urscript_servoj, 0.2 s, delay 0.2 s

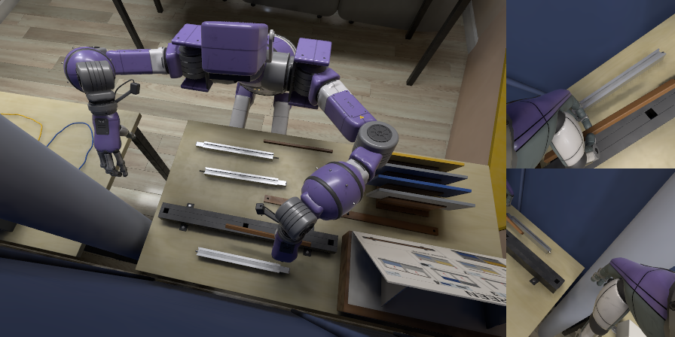R joints 145 73 -67 120 -90 92 -143, 484 -271 961, 0 0 -100, 99 16 0, 96, tips 15 -12 123, 21 106 124, 4 106 125, -13 107 122. L joints 144 42 -95 82 94 -88 42, 596 195 834, -46 -3 -89, -89 -1 46, 2, tips 18 -35 106, 19 -57 108, 6 -45 63, -10 -43 56. Torso joints 195. Base. Camera 762 183 1657, -40 -13 -91, -22 97 -4
servoj([2.5340, 1.2809, -1.1616, 2.0871, -1.5700, 1.5974, -2.4877]) # right
rq_move(0) # right
set_thumb([0.015, -0.012, 0.123]) # right
set_index([0.021, 0.106, 0.124]) # right
set_middle([0.004, 0.106, 0.125]) # right
set_ring([-0.013, 0.107, 0.122]) # right
servoj([2.5115, 0.7299, -1.6495, 1.4363, 1.6431, -1.5367, 0.7347]) # left
rq_move(251) # left
set_thumb([0.018, -0.035, 0.106]) # left
set_index([0.019, -0.057, 0.108]) # left
set_middle([0.006, -0.045, 0.063]) # left
set_ring([-0.010, -0.043, 0.056]) # left
set_torso([0.195])
set_base([0.000, 0.000, 0.0000])

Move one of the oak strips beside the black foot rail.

servoj([2.5278, 1.2830, -1.1652, 2.0899, -1.5736, 1.5905, -2.4870]) # right
servoj([2.4868, 0.5746, -1.6567, 1.3103, 1.8491, -1.7151, 0.8123]) # left
rq_move(255) # left
set_thumb([0.019, -0.038, 0.105]) # left
set_index([0.019, -0.053, 0.105]) # left
set_middle([0.006, -0.044, 0.064]) # left
set_ring([-0.010, -0.043, 0.057]) # left
set_torso([0.197])
set_base([0.000, 0.000, 0.0001])
